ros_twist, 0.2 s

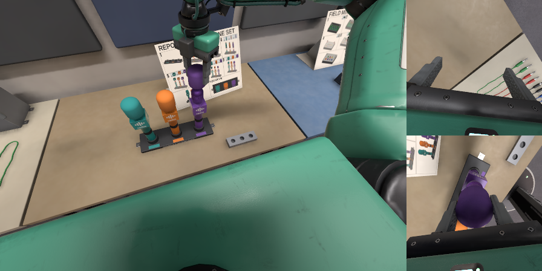R 477 -111 297, -1 -1 -100, -81 -58 1, 56. L 448 461 295, -1 0 -100, -60 80 1, 110. Base. Camera 119 -17 566, 48 -15 -86, -30 -95 0

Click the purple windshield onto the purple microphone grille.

right_twist: {linear: {x: -0.002, y: 0.018, z: -0.002}, angular: {x: 0.00, y: 0.00, z: 0.00}}
right_gripper: {position: 0.047}
left_twist: {linear: {x: -0.001, y: -0.002, z: 0.001}, angular: {x: 0.00, y: 0.00, z: 0.00}}
left_gripper: {position: 0.110}
cmd_vel: {linear: {x: 0.000, y: 0.000}, angular: {z: 0.00}}
